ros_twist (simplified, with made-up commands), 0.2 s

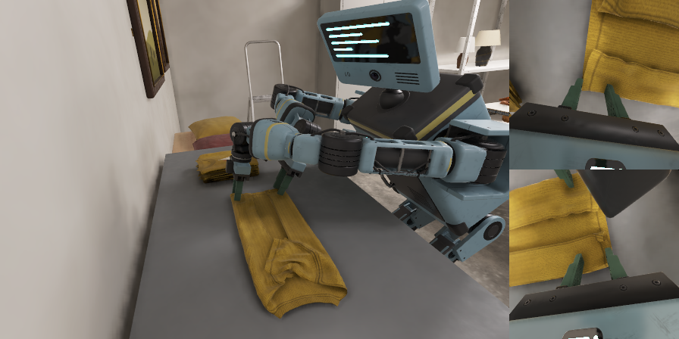R 509 -43 28, 47 1 -88, 2 -100 -1, 40. L 654 -52 27, 21 1 -98, 1 100 1, 41. Base. Camera 730 789 483, -15 -90 -41, -98 19 -6

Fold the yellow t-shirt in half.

right_twist: {linear: {x: 0.000, y: 0.000, z: -0.010}, angular: {x: 0.00, y: 0.00, z: 0.00}}
right_gripper: {position: 0.041}
left_twist: {linear: {x: 0.000, y: 0.000, z: -0.008}, angular: {x: 0.00, y: 0.00, z: 0.00}}
left_gripper: {position: 0.041}
cmd_vel: {linear: {x: 0.000, y: 0.000}, angular: {z: 0.00}}
